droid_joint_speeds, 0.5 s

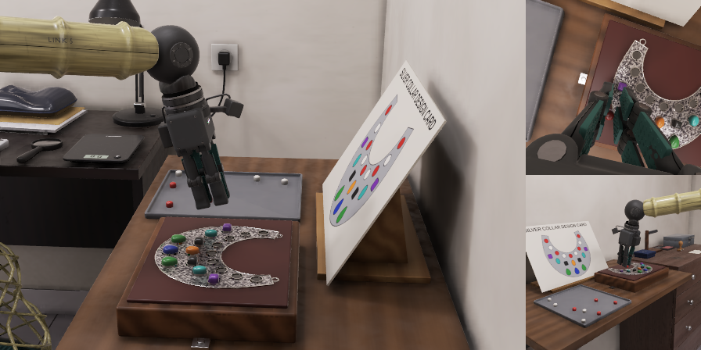R joints 127 49 56 100 -76 -70 36, 804 -280 953, 24 4 -97, 17 -99 0, 13. Torso joints 484. Base. Camera 1123 -1292 1380, -21 91 -35, 97 23 1

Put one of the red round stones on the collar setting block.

[-0.07, 0.08, -0.04, -0.26, 0.02, 0.00, -0.34, 0.93, -0.002, 0.000, 0.000, 0.000]
